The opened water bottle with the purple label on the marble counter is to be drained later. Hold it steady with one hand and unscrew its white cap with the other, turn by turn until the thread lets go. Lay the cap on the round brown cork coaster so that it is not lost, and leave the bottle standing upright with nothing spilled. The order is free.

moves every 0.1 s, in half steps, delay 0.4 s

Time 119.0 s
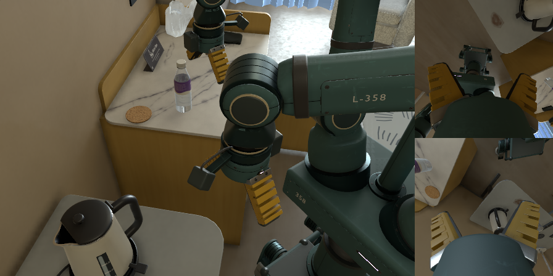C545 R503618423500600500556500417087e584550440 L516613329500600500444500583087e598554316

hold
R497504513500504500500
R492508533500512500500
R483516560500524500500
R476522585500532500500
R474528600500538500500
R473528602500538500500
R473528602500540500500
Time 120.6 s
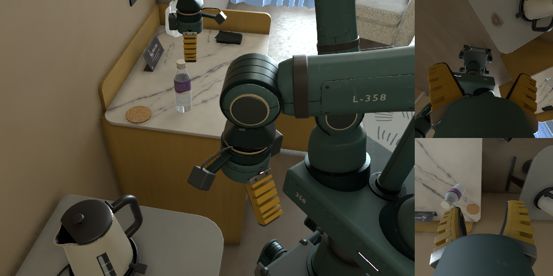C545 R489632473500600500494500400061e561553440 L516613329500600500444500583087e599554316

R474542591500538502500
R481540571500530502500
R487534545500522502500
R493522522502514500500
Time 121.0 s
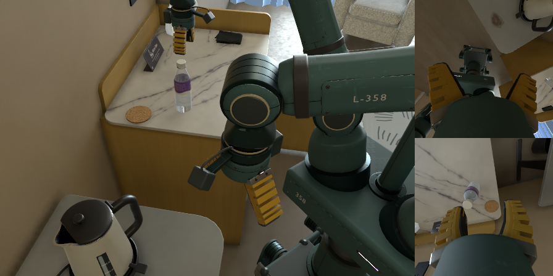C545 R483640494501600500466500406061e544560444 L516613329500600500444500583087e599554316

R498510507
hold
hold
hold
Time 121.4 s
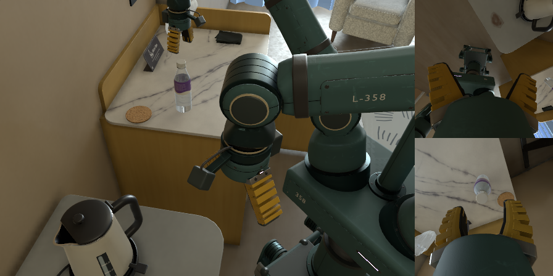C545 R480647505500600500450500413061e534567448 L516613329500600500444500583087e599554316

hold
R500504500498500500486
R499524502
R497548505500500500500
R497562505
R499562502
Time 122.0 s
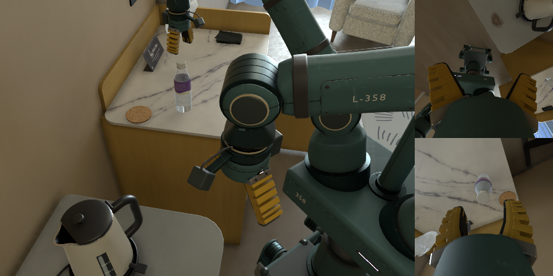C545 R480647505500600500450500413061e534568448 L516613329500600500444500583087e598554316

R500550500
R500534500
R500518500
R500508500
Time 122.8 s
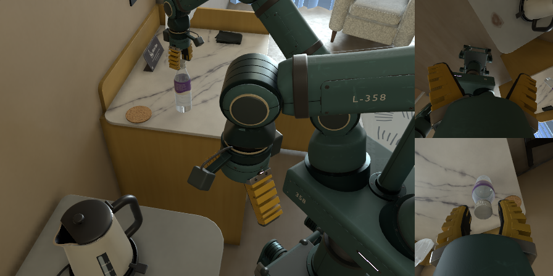C545 R480663506500600500450500414049e528574450 L516613329500600500444500583087e598554316

R500502500500500500460
hold
R500500500500500500460
R500500500500500500472
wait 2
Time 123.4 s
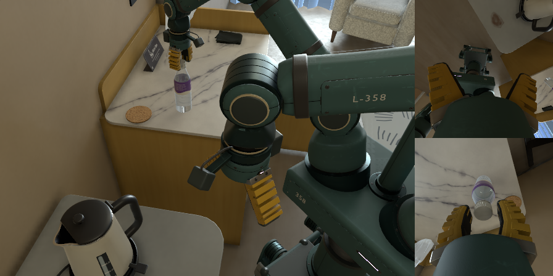C545 R480664506500600500450500414029e528574451 L516613329500600500444500583087e598554316

hold
hold
hold
hold
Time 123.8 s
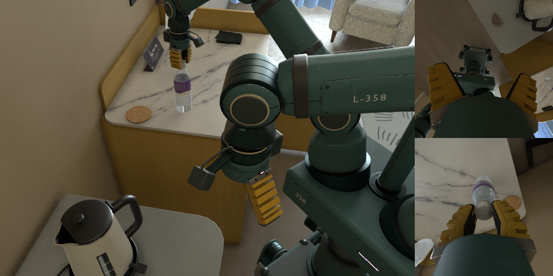C545 R480664506500600500450500414027e528574451 L516613329500600500444500583087e598554316

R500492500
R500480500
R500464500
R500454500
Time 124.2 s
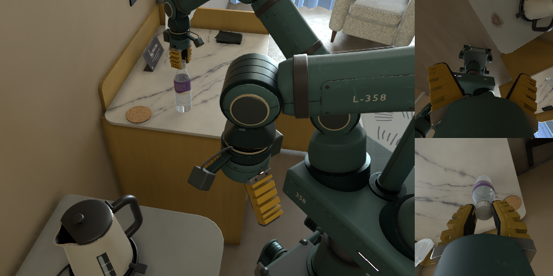C545 R480663506500600500450500414027e528574451 L516613329500600500444500583087e598554316

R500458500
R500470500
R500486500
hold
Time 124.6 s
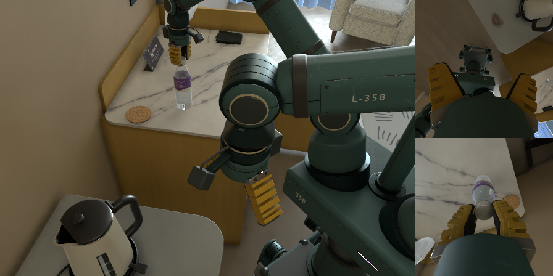C545 R480657506500600500450500413029e530571450 L516613329500600500444500583087e598554316

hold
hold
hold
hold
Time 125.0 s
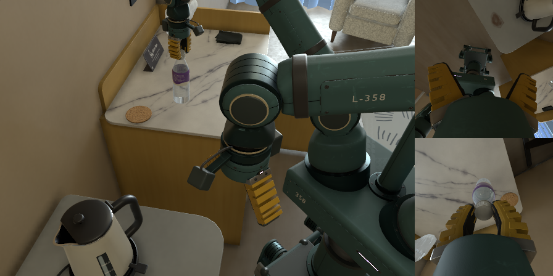C545 R480654506500600500450500414029e531570449 L516613329500600500444500583087e598554316

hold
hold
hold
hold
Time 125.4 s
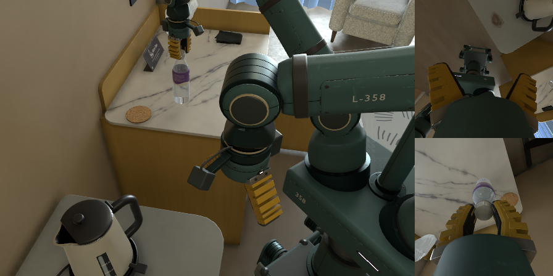C545 R480654506500600500450500414029e531570449 L516613329500600500444500583087e598554316

hold
R499498494500504502500 L495508512501506506500
R497498486500512502500 L490520525505512511500
R496496476500520500500 L484532541506520517500
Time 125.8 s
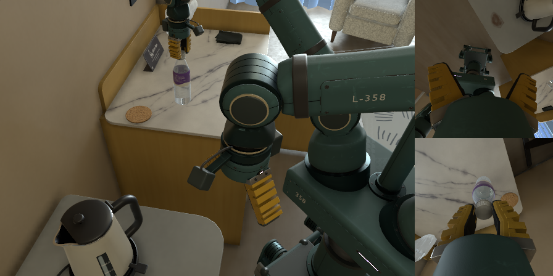C545 R480654506500600500450500414027e531570449 L516613329500600500444500583087e598554316

R496498470500528498500 L478538549508524523500
R492498463500532500500 L473544556508528525500
R492498461500534500500 L474546558511528526500
R494496460500534500500 L476546558511528526500
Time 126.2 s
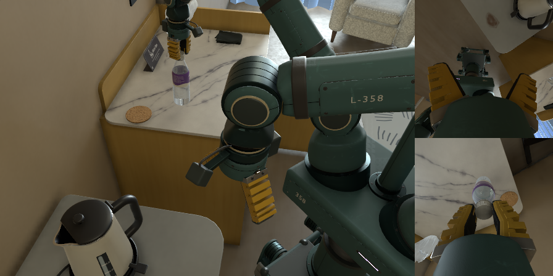C545 R479654504500600500443500418027e532569448 L513617334493600503451494587087e599554316

R494496460500536500500 L476544560511528528500
R494498460500536500500 L474544560509528529500
R492498463500534500500 L474544560509528527500
R492498463500534500500 L474544560509528527500
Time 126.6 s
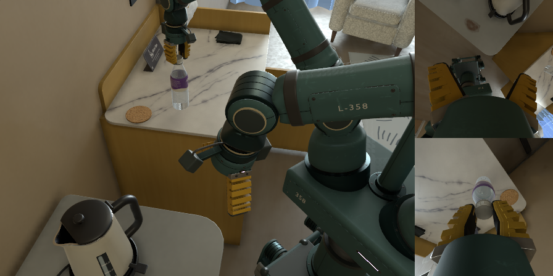C545 R478654496500600500425500434027e533566444 L508626346477597512471481594087e597555316

R492496461500536500500 L474544560511528526500
R494496460500536500500 L474542558511530526500
R494498460500534500500 L474542558511528526500
R492498461500534500500 L474544560511528526500
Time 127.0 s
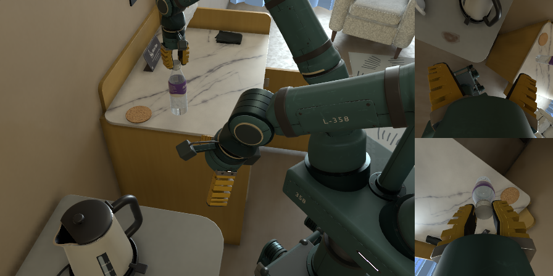C545 R476653488500600500411500455027e535564441 L502636358463590524495472596087e592557316

R492498461500534500500 L476544560509528527500
R492496461500536500500 L474544560509528527500
R494498460500536500500 L474542560511528526500
R494498462498536500500 L475542562511530526500
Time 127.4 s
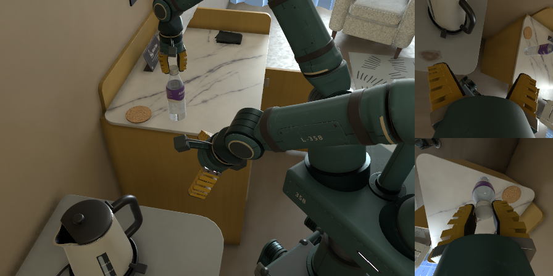C545 R475653479500600500402500479027e536562438 L497645371454579539521467592087e582563314

R492498463498534500500 L474542560511528526500
R492496461500534500500 L474542560511528526500
R492496461500534498500 L474540560509528527500
R494496460500536498500 L472540561509528527500
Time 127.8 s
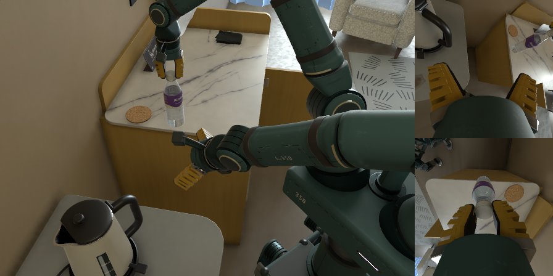C545 R473653471500600500400500505027e537561436 L491654384450567554546467583087e570574312

R494498460500536500500 L473540563511530526500
R492498463500536500500 L475540562511530526500
R494498460500536500500 L475540562511528526500
R494498460500534500500 L473538565511528526500
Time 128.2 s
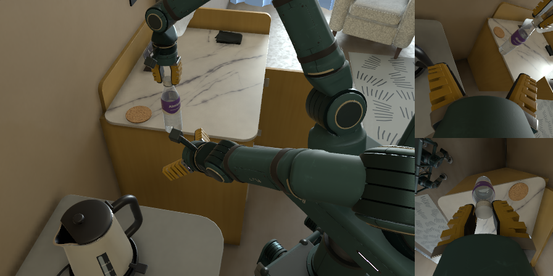C545 R472653463500600500405500530027e538560433 L486662397451554569567473569087e557592309

R492498463500534500500 L473536565509528527500
R492496463500534500500 L473534563509528527500e485686529
R492496461500536500500 L473534563511528526500e497670552
R493498465500532500500 L477530554510524522500e504630563
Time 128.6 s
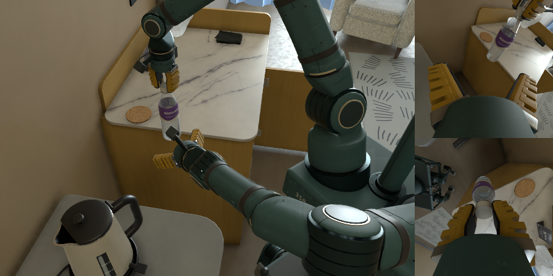C545 R471653455500600500415500553027e538559431 L480670411458539582584483551087e547623305

R494498469500528500500 L483522548507518519500
R498500476500522500500 L486514549503510512500
R498498486500514500500 L485504553e491500560
L485500555e488482559
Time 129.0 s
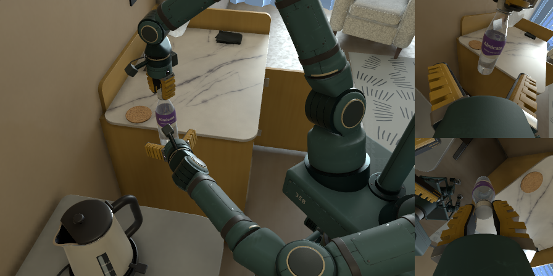C545 R469652447500600500431500572027e538558428 L475676423469527591594496533087e545656315

R500498498 L485500553e491486560
L486500549e495492559
L489500544502500500479e497492554
L490500534e499492544
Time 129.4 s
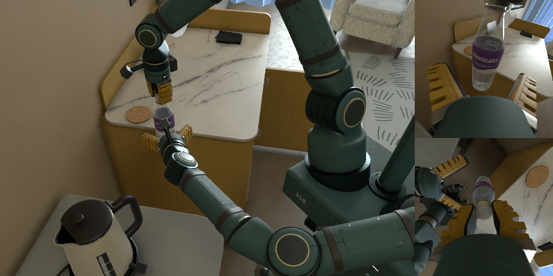C545 R469652443500600500440500580027e538558427 L471678434472524593596500529087e544660328

L493498520e501496527
Le501500510
L500500502
hold
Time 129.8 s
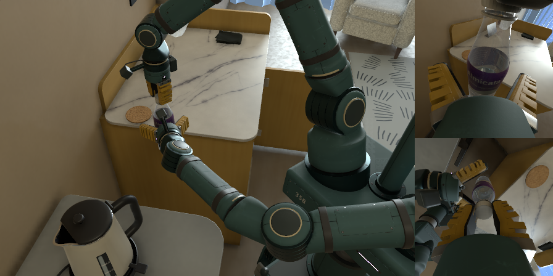C545 R468652443500600500440500580027e538558427 L469679443472524593596500529086e543658339

L500500500498500500479
L500500500
hold
hold
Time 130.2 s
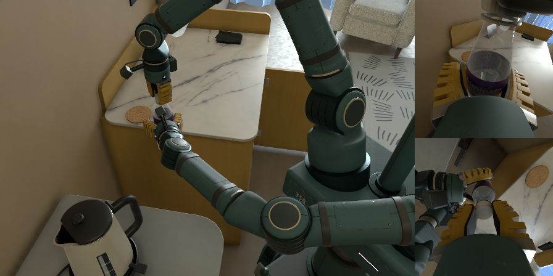C545 R468652443500600500440500580027e538558427 L468678444472524593596500529067e543658341

hold
hold
R502500500500500498520
L500498500500500500490
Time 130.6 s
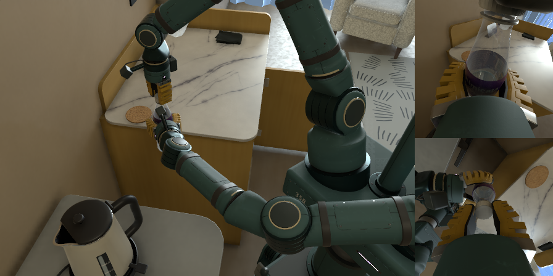C545 R468652443499600500440500580027e538558427 L468678444472524593596501529052e543658341

hold
hold
hold
hold
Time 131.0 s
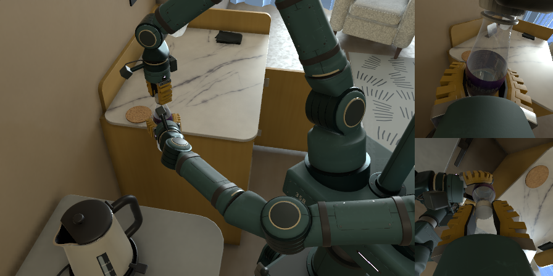C545 R468652443500600500440500580027e538558427 L468679444472524593596501529052e543658341

hold
R500504502
R500508502500500500460
R500508500
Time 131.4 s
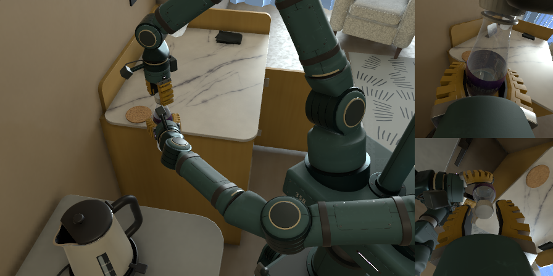C545 R469652443500600500440500580042e538558427 L468678444472524593596501529051e543658341

hold
R500500500
hold
hold
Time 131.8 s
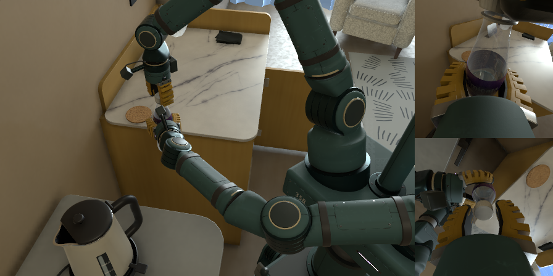C545 R469654443500600500440500580041e537558427 L468678444472524593596501529051e543658341

hold
hold
hold
hold
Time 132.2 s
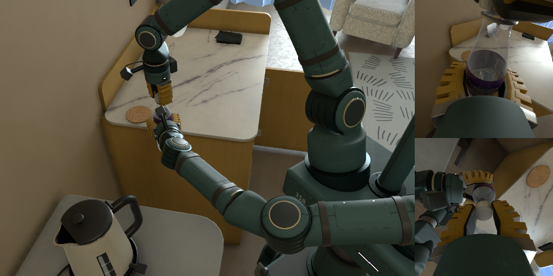C545 R469653443500600500440500580027e537558427 L468679444472524593596500529051e543658341

R500502500500484500500
R500502500500462500500
R500502500500432500500
R500500500500408500500
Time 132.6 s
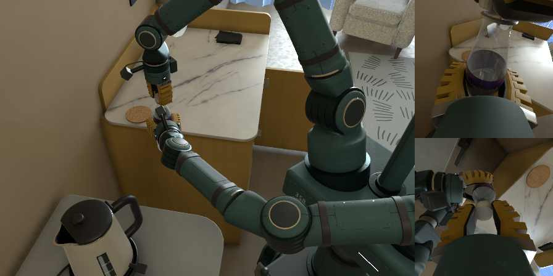C545 R469653443500600500440500580027e537558427 L468679444472524593596500529051e543658341

R500500500500390500500
R500502500500386500500
R500502500500386500500
R500500500500384500500 L500498500
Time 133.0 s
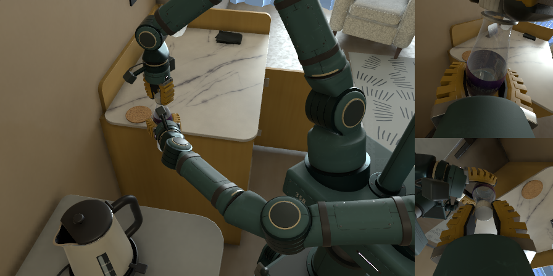C545 R468653443500600500412500548027e538558428 L468679444471524593596500530051e543658341

R502500500500384500500
R502500500500382500500
R500502500500386500500
R500502500500386500500 L500498500500500498500
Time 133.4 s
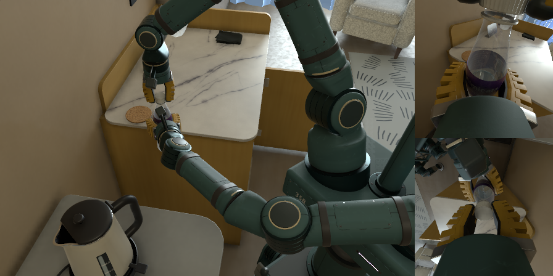C545 R468653443500600500405500468027e538559431 L468679444472524593596500529051e543658341

R500500500500386500500 L500498500
R502500500500384500500
R502500500500386500500
R500500500500386500500
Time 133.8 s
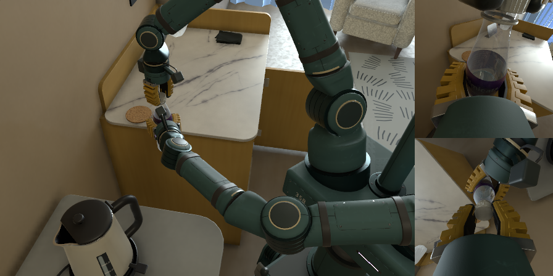C545 R468653443500600500460500408027e539559433 L468679444472524593596501529051e543658341

R500500500500386498500
R500500500500386498500
R502502500500386500500
R502500501500384500500
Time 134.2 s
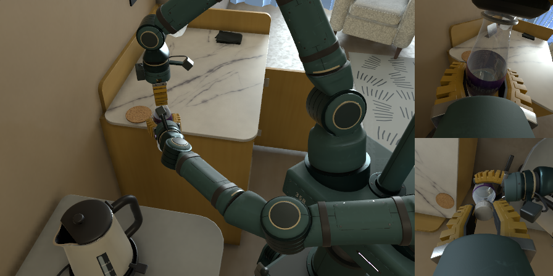C545 R468653443500600500541500409027e540559434 L468679444472524593596500529051e543658341

R502500501500386500500
R500500500500384500500
R500500500500384500500
R500500500500384500500
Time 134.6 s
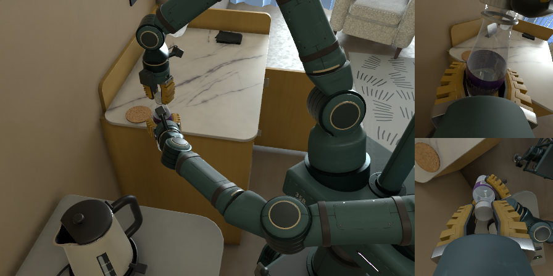C545 R469653443500600500595500468027e540559436 L468679444472524593596500529051e543658341

R500500500500386500500
R502496500500390500500
R502492500500414500500
R500488500500444500500
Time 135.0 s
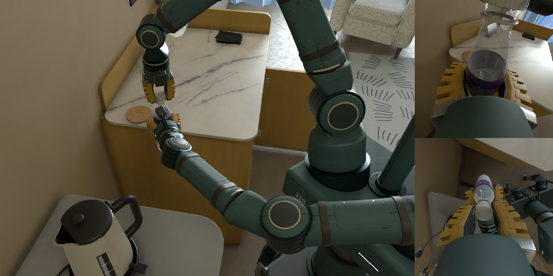C545 R468653443500600500587500549027e540559437 L468679444472525593596500529051e543658341

R500490500500474500500
hold
hold
R500500500
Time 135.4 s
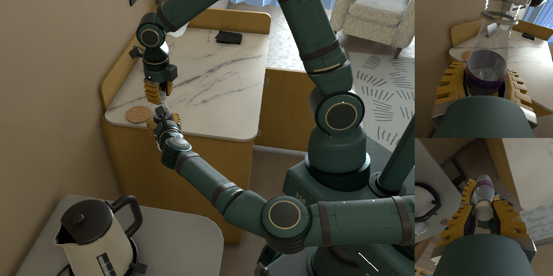C545 R469651443500600500543500590027e541559438 L468678444472524593596500529051e543658341

R500498500
R500484500
R498468499
R482458492500502500500
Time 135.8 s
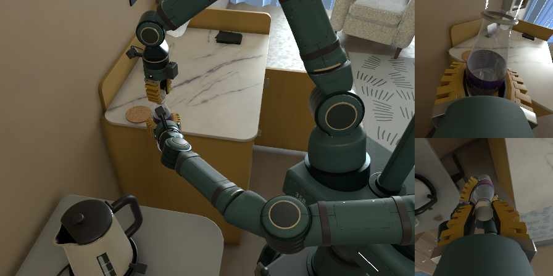C545 R469651443500600500539500592027e541559438 L468678444472524593596500529051e543658341

R459462486500504500500
R432488476500506500500
R414516471500508500500
R409542468500510500500
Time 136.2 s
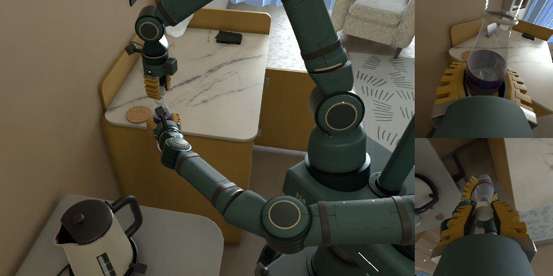C545 R467645443500600500540500592027e543558437 L468678444472524593596500529051e543658341

R414558471500510500500
R421570473500508502500
R428580475500508502500
R434588478500510502500
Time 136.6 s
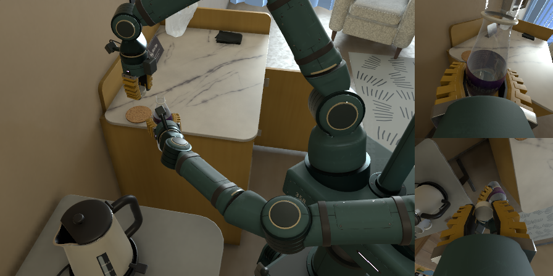C545 R451647437501600500545500589027e529566435 L468678444472525593596500529051e543658341

R444592482500510502500
R450598482500510502500
R455598487500508502500
R464600489500508502500
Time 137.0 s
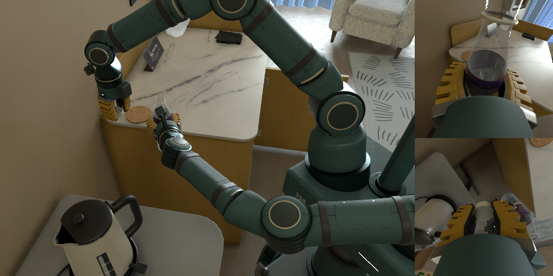C545 R436663432501600500550500586027e513580431 L468678444472525593596500529051e543658341

R473594492500508502500
R484574496500508500500
R491550498
R496524499
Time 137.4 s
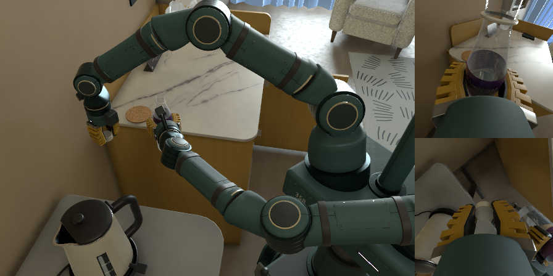C545 R426683428500600500556500583027e501596428 L468678444472525593596500529051e543658341

hold
R500500500500500502500
hold
hold
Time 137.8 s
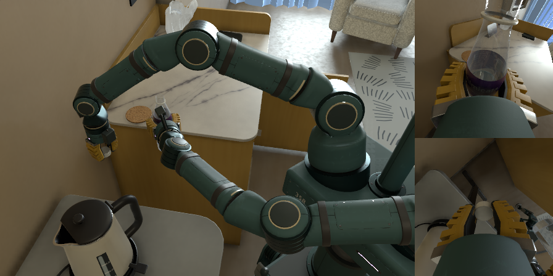C545 R424695428501600500559500581027e497605427 L468678444472524593596500529051e543658341

R505496521500504500500
R511492545500508500500
R517488574500514500500
R522488593500518500500
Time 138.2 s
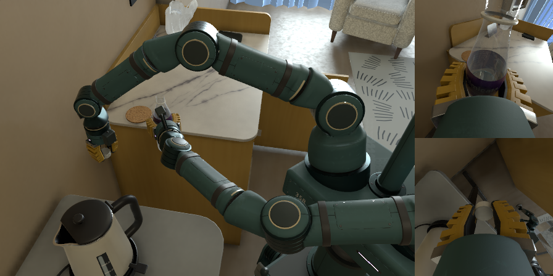C545 R424695428500600500559500581027e497604427 L468678444472524593596500529051e543658341

R523488604500520500500
R526492609500520498500
R524496609500520500500
R524500608500520500500
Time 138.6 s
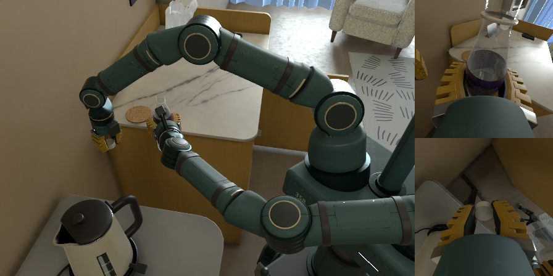C545 R427693441500600500566500575027e500602433 L468678444472524593596500529051e543658341

R524502609500520500500
R526506607500520500500
R525510603500518500500
R521512596502518500500
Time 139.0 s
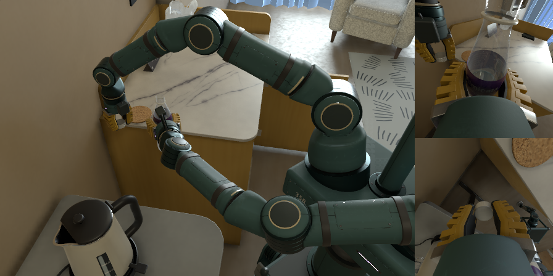C545 R431692464500600500576500565027e503603444 L468678444472524593596500529051e543658341

R517512574502514500500
R511508549500508500500
R506504523500504500500
hold
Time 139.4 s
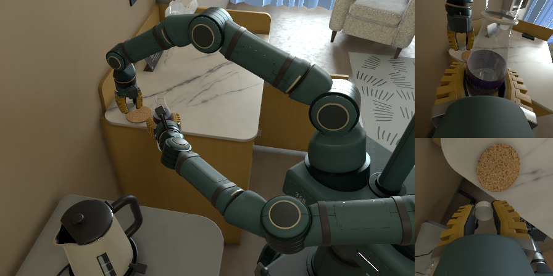C545 R436693486500600500584500554027e505609453 L468678444472525593596500529051e543658341

hold
hold
hold
hold
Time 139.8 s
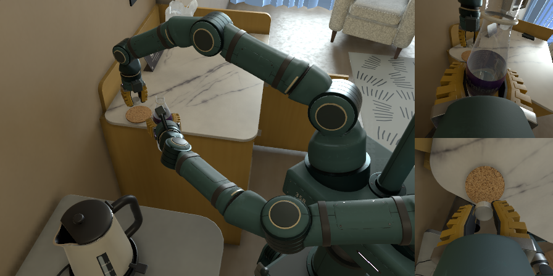C545 R438695493500600500587500550027e506612456 L468678444472525593596500529051e543658341

R497524511
R495550520
R495568522
R496562516
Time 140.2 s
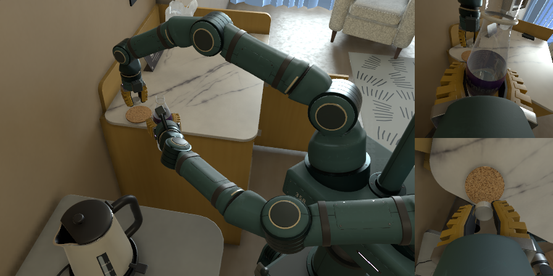C545 R438695493500600500587500550027e506612456 L468678444472524593596500529051e543658341

R500546508500500502500
R501530504
R500514502
hold
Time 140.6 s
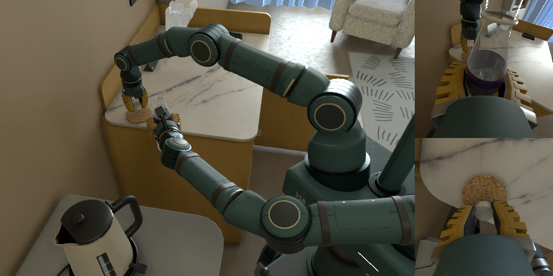C545 R437706496501600500586499550027e504624458 L468679444472525593596500529051e543658341

hold
hold
R500500500500500500514
hold
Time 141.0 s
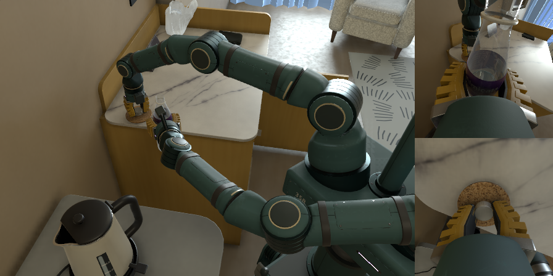C545 R437711497500600500587500550027e504627459 L468678444472524593596500529051e543658341

hold
hold
hold
hold
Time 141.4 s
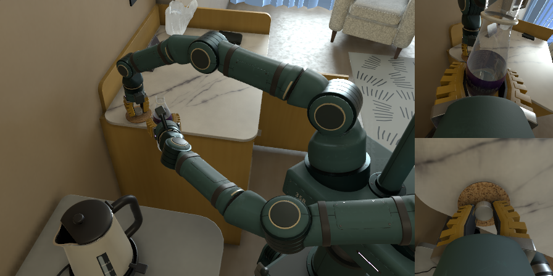C545 R437711497500600500587500550027e504627459 L468678444472524593596500529051e543658341

R500486498500500500509
R501460498500502500500
R502426493500506500500
R507402488500508500500
